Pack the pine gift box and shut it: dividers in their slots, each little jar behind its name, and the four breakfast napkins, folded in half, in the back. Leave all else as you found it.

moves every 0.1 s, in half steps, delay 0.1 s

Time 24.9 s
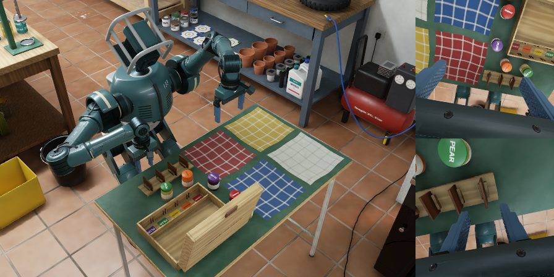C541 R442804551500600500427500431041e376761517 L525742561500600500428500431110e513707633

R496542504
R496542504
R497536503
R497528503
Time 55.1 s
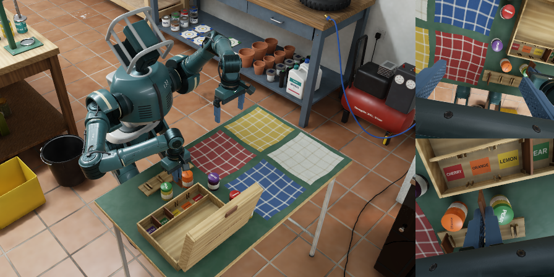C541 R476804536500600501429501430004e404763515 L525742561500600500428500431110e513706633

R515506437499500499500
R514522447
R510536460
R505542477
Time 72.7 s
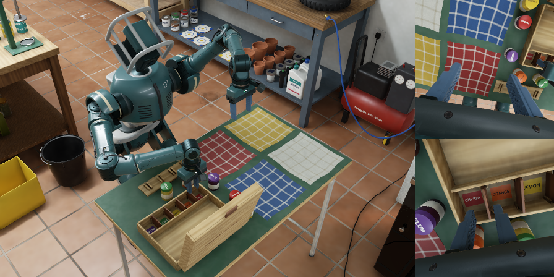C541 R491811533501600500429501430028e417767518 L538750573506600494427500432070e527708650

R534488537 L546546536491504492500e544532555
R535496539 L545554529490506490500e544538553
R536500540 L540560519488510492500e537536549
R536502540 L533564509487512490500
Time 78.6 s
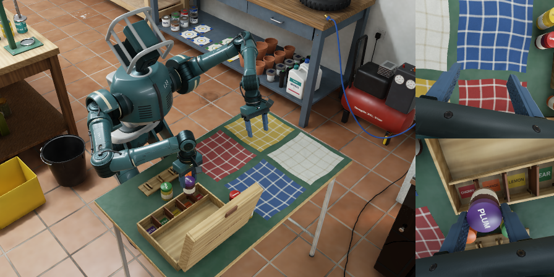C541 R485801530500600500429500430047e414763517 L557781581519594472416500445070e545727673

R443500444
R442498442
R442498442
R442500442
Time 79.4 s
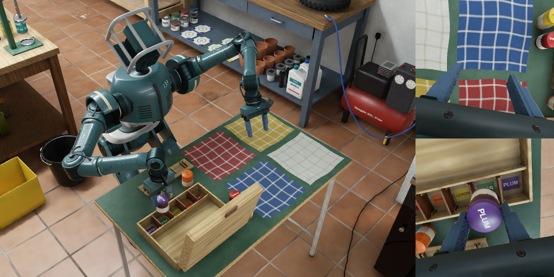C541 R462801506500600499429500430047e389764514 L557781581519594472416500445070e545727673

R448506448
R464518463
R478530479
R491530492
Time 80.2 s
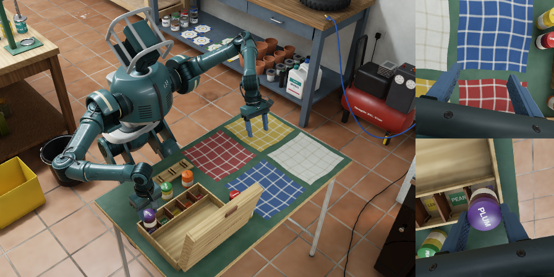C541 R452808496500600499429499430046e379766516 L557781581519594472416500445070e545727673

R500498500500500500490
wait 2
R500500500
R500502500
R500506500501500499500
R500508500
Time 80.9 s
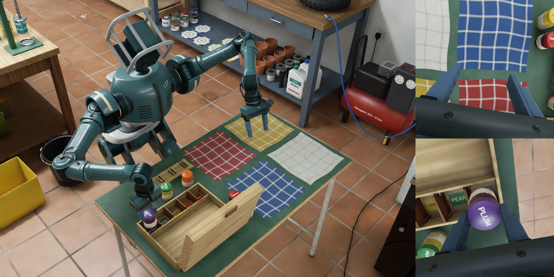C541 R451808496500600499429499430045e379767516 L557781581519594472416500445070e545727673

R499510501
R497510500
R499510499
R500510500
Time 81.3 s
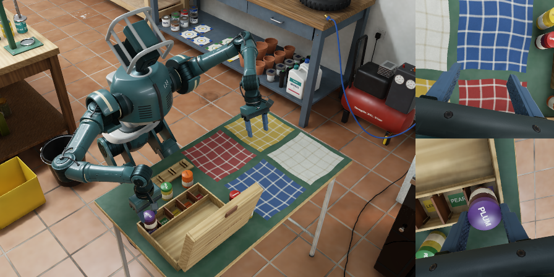C541 R451810496500600500429500430045e379767516 L557781581519594472416500445070e545727673

R501510501
R500510500
R500510500
R500510500
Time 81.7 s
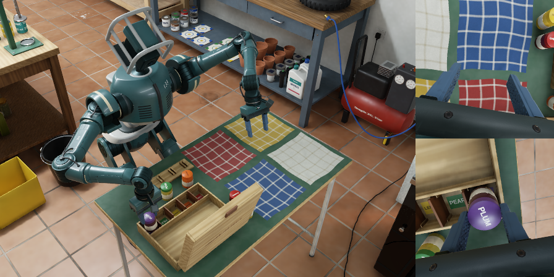C541 R451813496500600500429500430045e379768516 L557781581519594472416500445070e545727673

R500510500
R500510500
R500510500
R499510501
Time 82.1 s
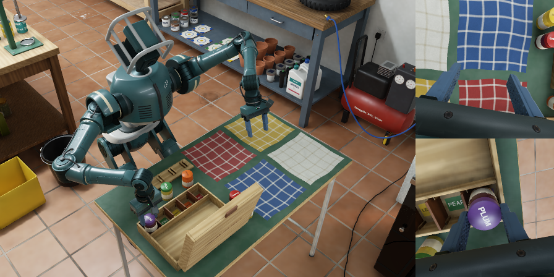C541 R452815496500600500429500430045e379769516 L557781581519594472416500445070e545727673

R499510501
R500510500
R500510500
R500510500
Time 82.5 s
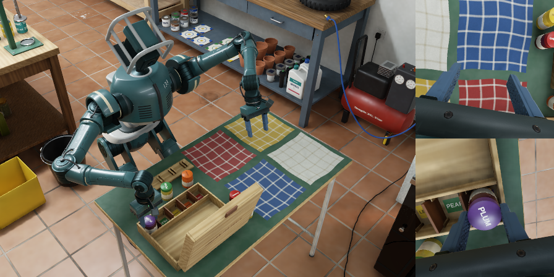C541 R451817496500600500429500430045e378770516 L557781581519594472416500445070e545727673

R500498500
hold
hold
hold
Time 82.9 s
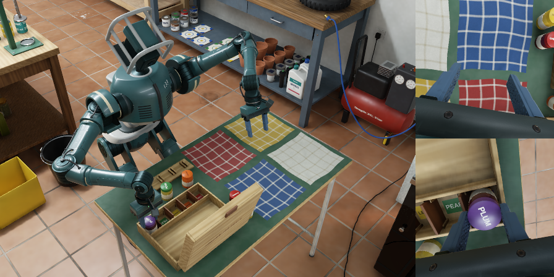C541 R451818496500600500429500430045e378770516 L557781581519594472416500445070e545727673

hold
hold
R500500500500500500521
hold
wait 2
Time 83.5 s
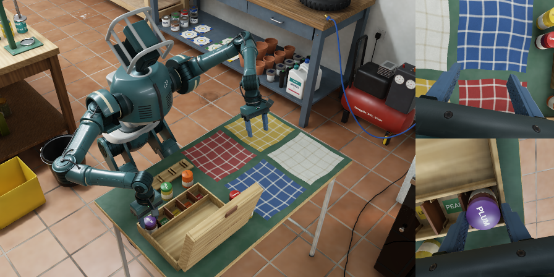C541 R451818496500600500429500430054e378770516 L557781581519594472416500445070e545727673

hold
hold
R500496500 L497502494
R500492500 L493504490
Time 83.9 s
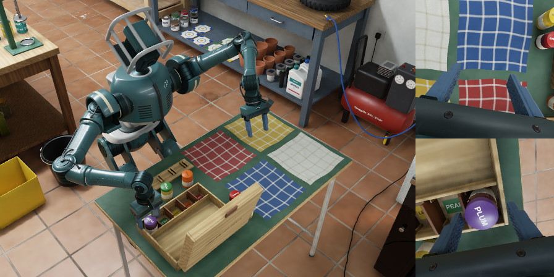C541 R451818496500600500429500430066e378770516 L557781581519594472416500445070e545727673

R500484500 L485508478500502500500
R500476500 L478514468
R500468500 L471518456500502500500
R499464501500502500500 L466520449500502500500
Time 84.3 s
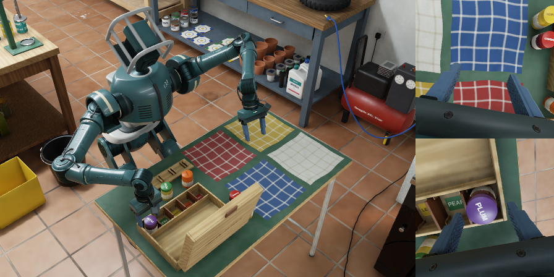C541 R451814496500600500429500430066e379769516 L554784576519594472416500446070e545726668

R493460504 L463524443500504500500
R486462509500504500500 L462524442500504500500e487496438
R478470515499506501500 L460524440500504500500e484498438
R471480519499508501500 L460524440e484502438
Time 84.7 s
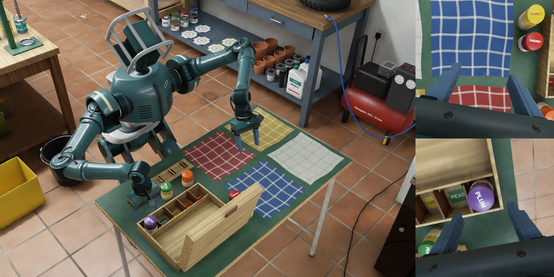C541 R449806497500600500427500431066e378767516 L546788564518594471415501448070e543726656

R465488522501508501500 L462526442500504500500e484508438
R464492524503508500500 L463524440e481508438
R462496525500508500500 L463524440497504500500e480512440
R462496525500510500500 L462524442
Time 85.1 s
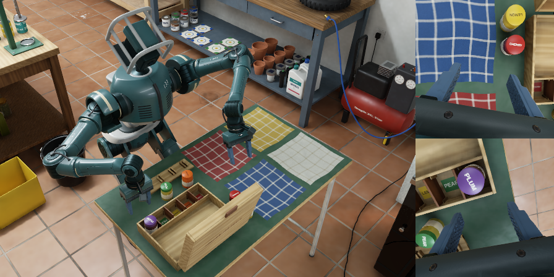C541 R442804502500600500423500436066e371765518 L538794551517594471413501450070e540727643

R465496525501510501500 L463526443500504500500
R464496524501508501500 L466532443500504500500
R464496524500508500500 L477542448
R467496524500508500500 L488550458
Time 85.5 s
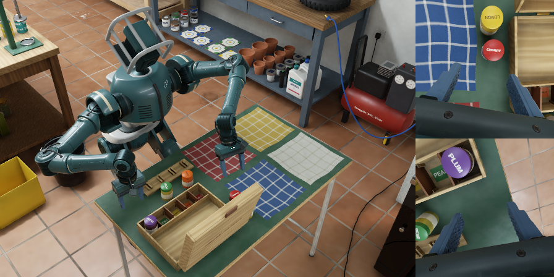C541 R434803507500600499419499441066e363765521 L530800540516594470412500452070e535731630

R472496521500508500500 L498550470
R476498516501506501500 L504544482
R483498512 L505530491
R490498507 L504518496
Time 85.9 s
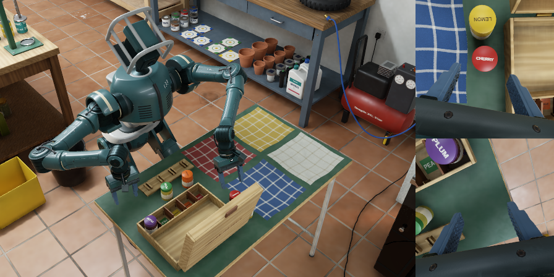C541 R429802511500600500416499445066e357765524 L530810534516594470412500452070e533738623

L503508497
R497500500500502500500
hold
hold
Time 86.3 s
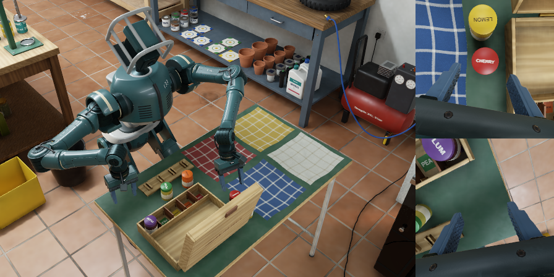C541 R428802511500600500416499446066e355765525 L530811533516594470412500452070e533739622

L500502500
L501504499500502500500
L501508496
L504512493
L505518491
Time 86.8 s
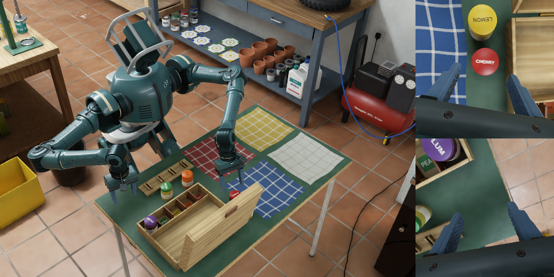C541 R428802511500600500416499446066e355765525 L530812533516594470412500453070e533740622

L505522491
L505522491
L505522491
L504518493
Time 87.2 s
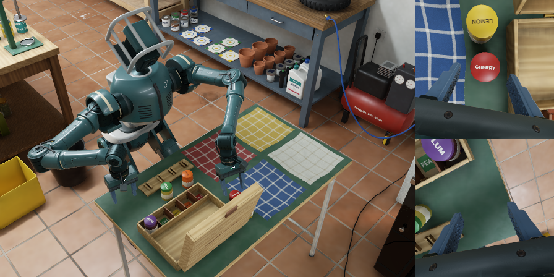C541 R428802511500600500416499446066e355765525 L531816531516594470412500453070e532743620

L503516494
L501510496
L500506497
L501502499
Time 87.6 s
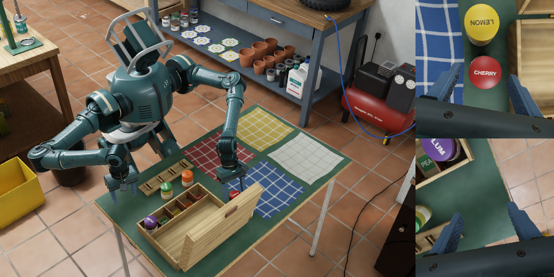C541 R428802511500600500416499446066e355765525 L532820530516594470412500453070e532746619

hold
hold
L500500500500500500460
L500500500500500500460
L500500500500500500460
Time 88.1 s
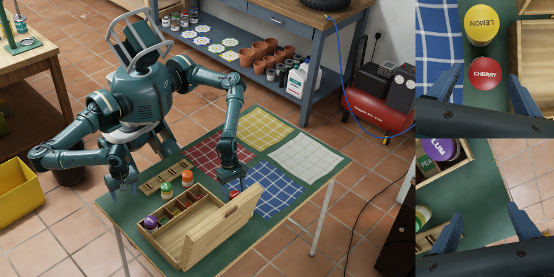C541 R428802511500600500416499446066e355765525 L532820530516594470412500453069e532746618

L500500500500500500460
L500500500500500500460
L500500500500500500490
L500500500500500500490
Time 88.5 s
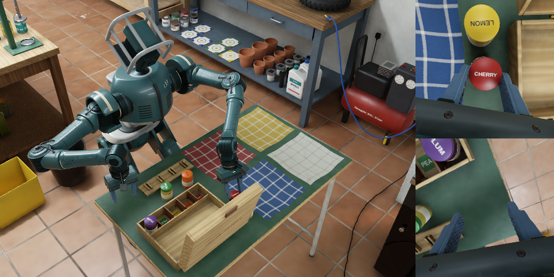C541 R428802511500600500416499446066e355765525 L532820530516594470412500453045e532746618

L500500500500500500490
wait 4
L500494500
L500486500e496486502
L500472500
L497458500
L499444501
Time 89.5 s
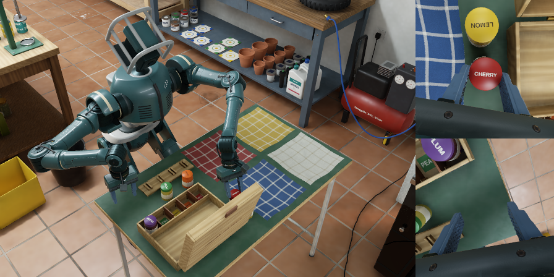C541 R428802511500600500416499446066e355765525 L532817530516594470412500453045e531744619

L497434500
L484436502500498500500
L468446505
L447468510
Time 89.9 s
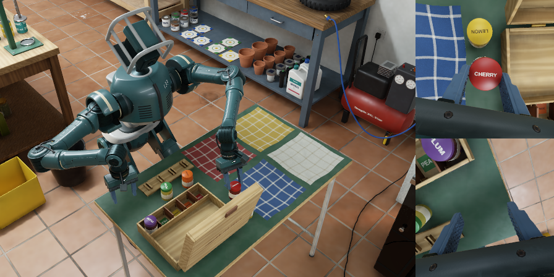C541 R428802511500600500416499446066e355765525 L531805530516594470412500453045e531738620

L435488513
L430498513
L427498513e479476494
L427500513e476476494
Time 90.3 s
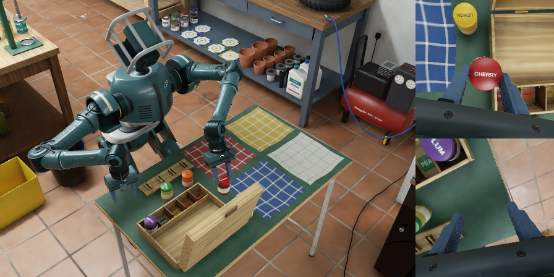C541 R428802511500600500416499446066e355765525 L518801533517594470412500452045e528733621

L428500515e474476492
L430500516
L434502515
L449512510
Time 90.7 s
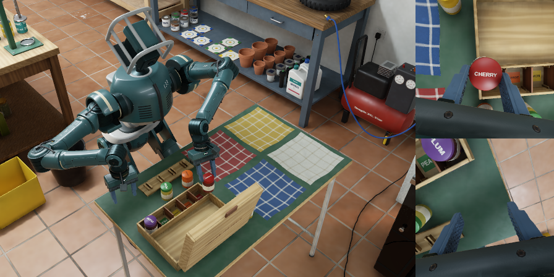C541 R428802511500600500416499446066e355765525 L503801536517594470412500452045e523728619

L468520505
L484522502
L496516502
L500508500
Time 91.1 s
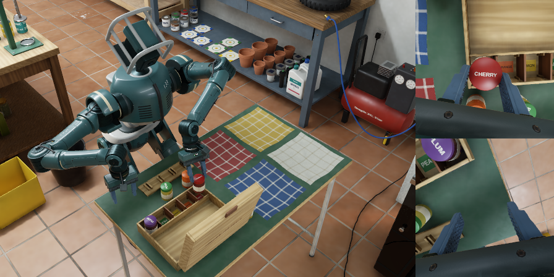C541 R428802511500600500416499446066e355765525 L496805537516594470412500452045e520728617

hold
L500500500
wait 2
L499500501
L497502500
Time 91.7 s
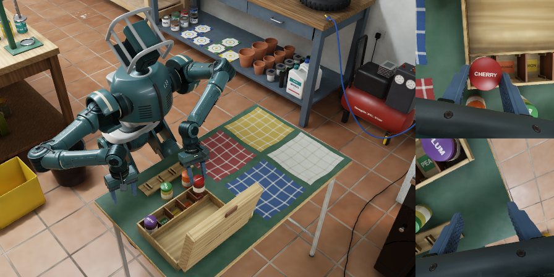C541 R428802511500600500416499446066e355765525 L496806537516594470412500452045e520728617

L497506500
L497510500
L497510500
L497510500
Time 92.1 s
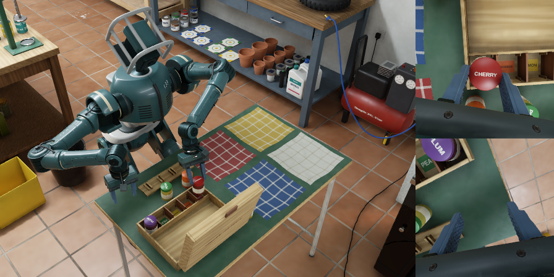C541 R428802511500600500416499446066e355765525 L495808537516594470412500452045e520729616

L500510500
L500512500
L500510500
L500510500
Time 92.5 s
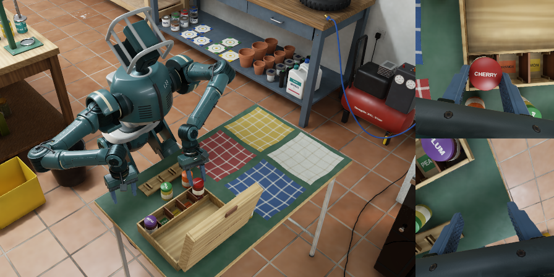C541 R428802511500600500416499446066e355765525 L495810537516594470412500452045e520730615

L500510500
L500510500
L500510500
L500512500
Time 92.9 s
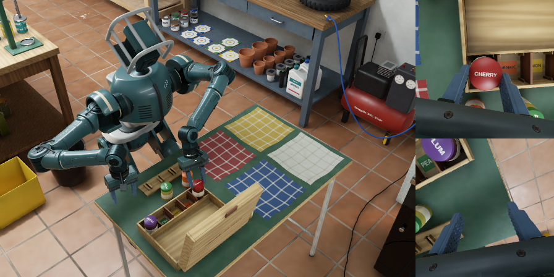C541 R428802511500600500416499446066e355765525 L495812537517594470412500452045e520731615

L500512500
L501510501
L501510501
L500510500
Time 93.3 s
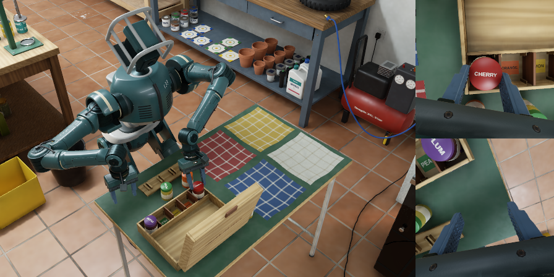C541 R428802511500600500416499446066e355765525 L495815537516594470412500453045e520732614

L497510500
L500510500
L500510500
L500510500
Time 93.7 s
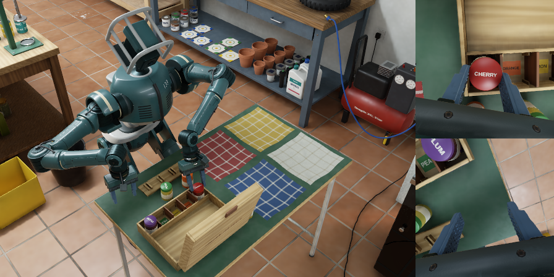C541 R428802511500600500416499446066e355765525 L495817537517594470412500452045e520733613

L499512501
L499512501
L500498500
hold
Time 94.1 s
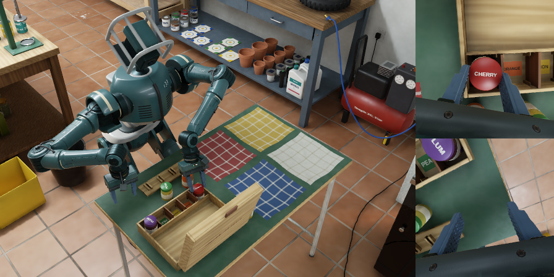C541 R428802511500600500416499446066e355765525 L495818537517594469412500452045e520734613

hold
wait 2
L500500500
L500500500500500500521
hold
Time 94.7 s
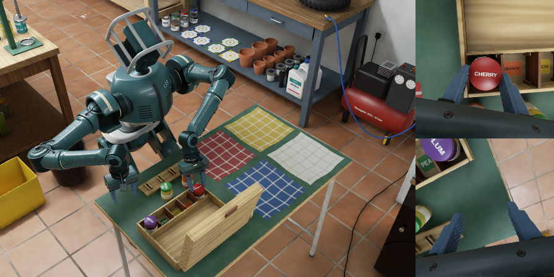C541 R428802511500600500416499446066e355765525 L495818537516594470412500452045e520734613

hold
hold
hold
hold
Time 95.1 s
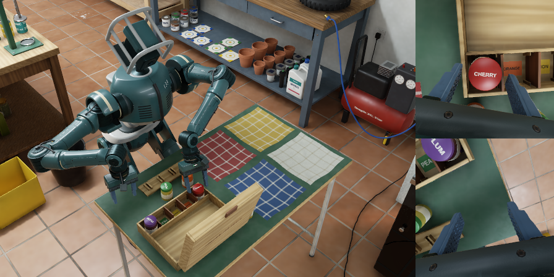C541 R428802511500600500416499446066e355765525 L495818537516594470412500452066e520734613

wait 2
L500494500
L500488500
L500474500
L503464500
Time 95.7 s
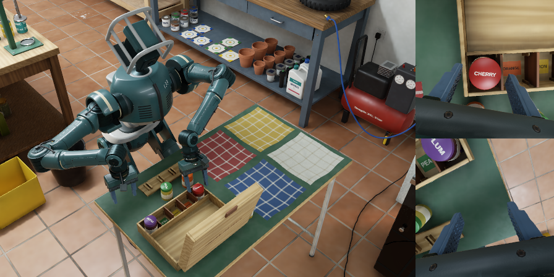C541 R428802511500600500416499446066e355765525 L495817537517594470412500452066e520733613

L514456497
L529456492
L546470486497500500500
L559488481496500499500
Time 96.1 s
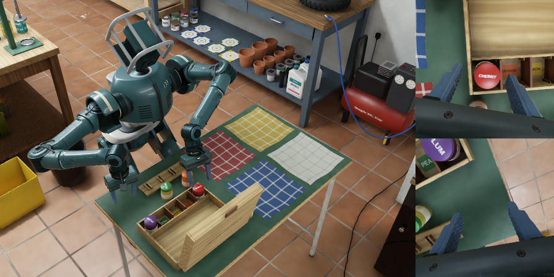C541 R428802511500600500416499446066e355765525 L499808536516594470412500452066e521731616

L569500480497500497500
L569502480497500497500
L566502480
L566502480496500499500
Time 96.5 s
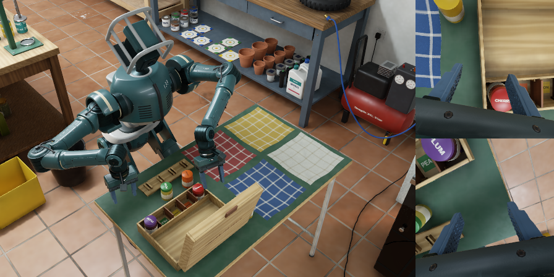C541 R428802511500600500416499446066e355765525 L513807532518593468412500453066e526734618

L569500480496500499500
L567500481497500497500e511516503
L566500480497500497500e508518500
L566502480496500499500e507520498
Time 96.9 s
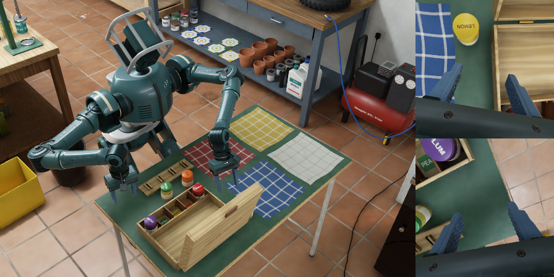C541 R428802511500600500416499446066e355765525 L527807528518592466412500453066e529738619

L566506480496500499500
L560510480497500497500
L542518479497500497500
L525526482
